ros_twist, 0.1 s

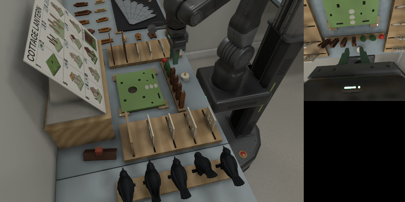R 351 39 156, 0 0 -100, 2 -100 0, 30. Base. Camera 569 724 763, -11 -62 -77, -98 20 -2

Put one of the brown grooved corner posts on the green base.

twist: {linear: {x: 0.000, y: 0.000, z: -0.079}, angular: {x: 0.00, y: 0.00, z: 0.00}}
gripper: {position: 0.030}
cmd_vel: {linear: {x: 0.000, y: 0.000}, angular: {z: 0.00}}
